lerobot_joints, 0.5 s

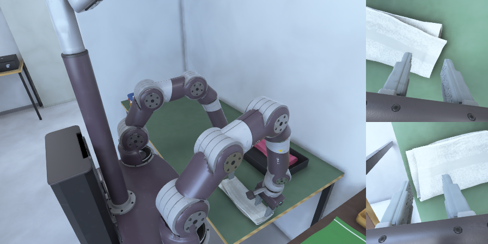R joints -3 45 19 101 36 17 -31, 433 -131 842, 0 17 -99, 1 99 17, 45. L joints -9 31 45 83 27 21 -17, 433 93 846, 1 -17 -99, 0 99 -17, 45. Torso joints 743. Base. Camera -87 -533 1629, 38 77 -52, 87 -48 -7
{"right_j1.pos": -3.0, "right_j2.pos": 45.0, "right_j3.pos": 19.2, "right_j4.pos": 101.3, "right_j5.pos": 35.9, "right_j6.pos": 17.1, "right_j7.pos": -31.3, "right_grip.pos": 47, "left_j1.pos": -8.9, "left_j2.pos": 31.1, "left_j3.pos": 45.0, "left_j4.pos": 82.9, "left_j5.pos": 27.2, "left_j6.pos": 21.2, "left_j7.pos": -16.6, "left_grip.pos": 48, "t1.pos": 743.3, "forward.pos": 0.0, "left.pos": 0.0, "turn_left.pos": 0.0}

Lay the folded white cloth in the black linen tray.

{"right_j1.pos": -2.9, "right_j2.pos": 48.7, "right_j3.pos": 20.3, "right_j4.pos": 98.0, "right_j5.pos": 37.3, "right_j6.pos": 16.5, "right_j7.pos": -32.9, "right_grip.pos": 47, "left_j1.pos": -9.0, "left_j2.pos": 34.2, "left_j3.pos": 47.3, "left_j4.pos": 79.4, "left_j5.pos": 31.0, "left_j6.pos": 19.3, "left_j7.pos": -20.5, "left_grip.pos": 48, "t1.pos": 743.3, "forward.pos": 0.0, "left.pos": 0.0, "turn_left.pos": 0.0}
